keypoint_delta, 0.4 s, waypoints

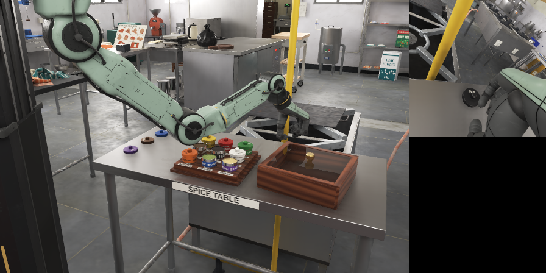R 323 497 1265, -2 100 -1, 90 2 45, 14, tips 22 33 129, 23 80 130, 8 52 89, -13 48 80. Base. Camera 558, 0 36 93, 100 0 0

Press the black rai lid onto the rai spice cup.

R555525535508500505501499498t500500500i500500500m500500499r500500499 B500500500
